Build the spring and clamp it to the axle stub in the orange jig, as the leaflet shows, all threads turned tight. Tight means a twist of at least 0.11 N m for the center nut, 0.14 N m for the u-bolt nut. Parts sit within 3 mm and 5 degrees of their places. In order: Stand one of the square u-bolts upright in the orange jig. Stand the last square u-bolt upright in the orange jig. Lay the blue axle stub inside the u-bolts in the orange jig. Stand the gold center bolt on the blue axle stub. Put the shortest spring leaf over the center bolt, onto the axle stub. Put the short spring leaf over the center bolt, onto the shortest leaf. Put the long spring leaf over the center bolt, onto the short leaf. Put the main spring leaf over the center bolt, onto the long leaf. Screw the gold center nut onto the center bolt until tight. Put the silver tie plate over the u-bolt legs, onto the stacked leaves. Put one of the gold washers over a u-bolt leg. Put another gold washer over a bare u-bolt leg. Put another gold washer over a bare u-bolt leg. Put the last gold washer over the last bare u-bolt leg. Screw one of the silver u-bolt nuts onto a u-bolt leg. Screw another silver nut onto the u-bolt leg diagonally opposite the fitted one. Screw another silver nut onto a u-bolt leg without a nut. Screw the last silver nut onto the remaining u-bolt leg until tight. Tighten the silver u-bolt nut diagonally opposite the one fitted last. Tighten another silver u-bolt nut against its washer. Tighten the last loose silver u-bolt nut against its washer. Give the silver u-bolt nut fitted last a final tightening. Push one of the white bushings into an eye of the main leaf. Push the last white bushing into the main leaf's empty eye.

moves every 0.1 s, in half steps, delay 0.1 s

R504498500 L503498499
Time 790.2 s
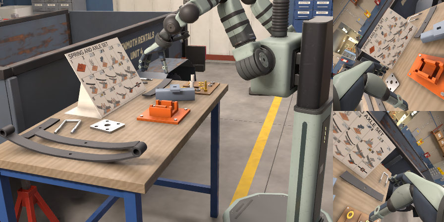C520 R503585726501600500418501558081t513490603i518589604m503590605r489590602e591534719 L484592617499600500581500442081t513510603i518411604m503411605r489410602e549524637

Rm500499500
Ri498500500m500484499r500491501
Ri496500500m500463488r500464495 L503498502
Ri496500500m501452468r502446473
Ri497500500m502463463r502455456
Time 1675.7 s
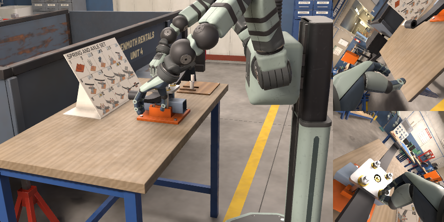C520 R488614652499600497444497418006t513526604i513551605m505537553r491535547e555533706 L485598522499600500594501465040t537478603i517425605m506425607r489426602e558513540

R503498502500548500500
hold
hold
hold
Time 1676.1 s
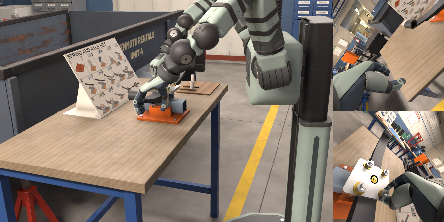C520 R488614652499600498424498435006t512526604i513551605m505537553r491535547e558530704 L485598522499600500594501465040t537478603i517425605m506425607r489426602e558513540

R503498502500540500500
R503498502500572500500
R503498502502556501500
R503498502
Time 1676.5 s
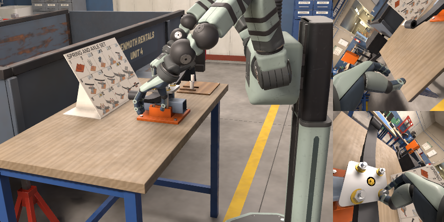C520 R488614652498600499408498461006t512526604i513551605m505537553r491535547e558527700 L485598522499600500594501465040t537478603i517425605m506425607r489426602e558513540

hold
hold
hold
hold
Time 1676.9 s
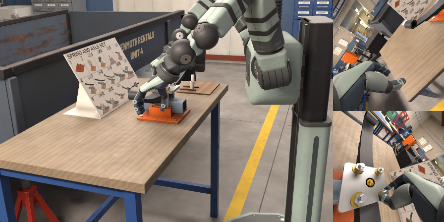C520 R488614652498600499406498465006t511526604i513551605m505537553r491535547e558526697 L485598522499600500594501465040t537478603i517425605m506425607r489426602e558513540

R503498502500532500500e493490474
R503498502500558500500
R503498502500546500500
hold
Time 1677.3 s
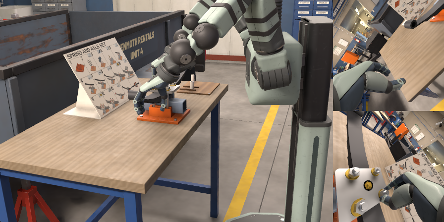C520 R488614652498600500401498485005t511526604i513551605m505537553r491535547e557523692 L485598522499600500594501465040t537478603i517425605m506425607r489426602e558513540

Rt512532484r500501500
R504498505
hold
hold
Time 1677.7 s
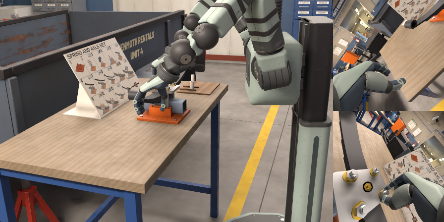C520 R488614652497600500400497492005t509526604i514550605m505537553r491536547e556522689 L485598522499600500594501465040t537478603i517425605m506425607r489426602e558513540

hold
R504498505500506500500
R503498507500510500500
Rt513532484i506469483
hold
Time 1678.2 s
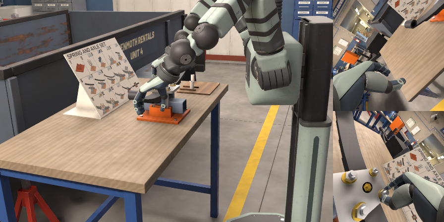C520 R488614652497600500400497495005t509526604i514550605m505537553r491536547e556522688 L485598522499600500594501465040t537478603i517425605m506425607r489426602e558513540

hold
R504498505
R504498505501504498500
R506498506501508498500t513532483
R505498508500510500500
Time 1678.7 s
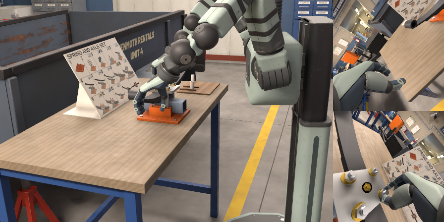C520 R488614652498600500400498497006t510526604i514551605m505537553r491536547e556522688 L485598522499600500594501465040t537478603i517425605m506425607r489426602e558513540

hold
hold
R505498508501508498500t514532483i506469482
R505498508501512498500
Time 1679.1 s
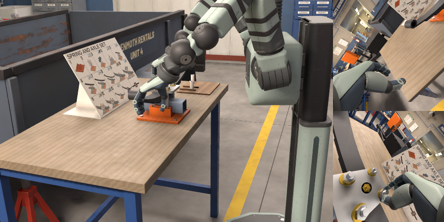C520 R488614653497600500400497501006t510526604i514551606m505537553r491536547e556521687 L485598522499600500594501465040t537478603i517425605m506425607r489426602e558513540

hold
R505498503500504500500
Rt508532484i507469483
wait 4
R506498502500540500500
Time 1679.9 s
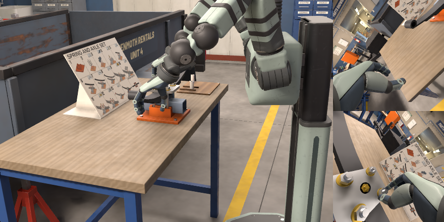C520 R488614653497600500400497505006t516526604i513551605m505537553r491536547e556521685 L485598522499600500594501465040t537478603i517425605m506425607r489426602e558513540

R509498501500572500500
R505498492500556500500t503530485
R499498487500522500500
Rt499524487i504483489
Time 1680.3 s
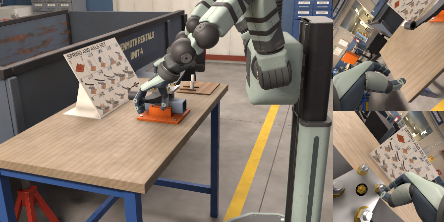C520 R490614655498600502408498538000t519535602i516536600m505537553r491536547e553519672 L486598523499600500594501465040t537478603i517425605m506425607r489426602e558513540

hold
Rt499523488
R490494489t497515493i502493495m500500502r500499502
R490488489t494498501i499511503m500500505r500499504
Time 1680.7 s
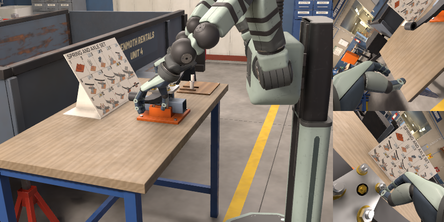C520 R490614655498600503408498540000t520534602i516534600m505537553r491536547e553519671 L486598523499600500594501465040t537478603i517425605m506425607r489426602e557513540

R490484489t492486503i497524505m500501506r500498507
R490484489t492486502i497524505m500499507r500498507
R489490484i497524505m500499504r500499504
R494496487i499510501m500499503r500500502
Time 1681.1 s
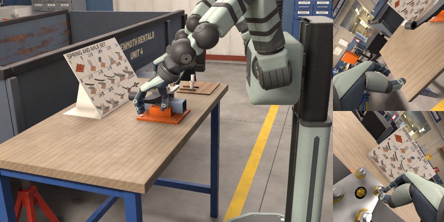C520 R489612654498600502408497540008t515524604i513552604m506538559r491534553e554518671 L485598522499600500594501465040t537478603i517425605m506425607r489426602e557513540

R497498491499500502500i500503500
R497496493t499499500i500499500
R496498495
R498498496i500499500
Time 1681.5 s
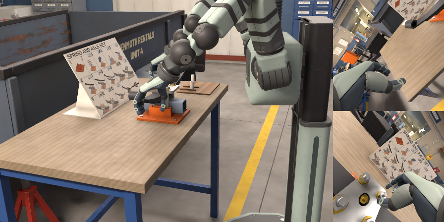C520 R487611651497600502408497540018t513519605i513561605m506537562r491534555e553518670 L485598522499600500594501465040t537478603i517425605m506425607r489426602e558513540

R499500497
hold
hold
hold
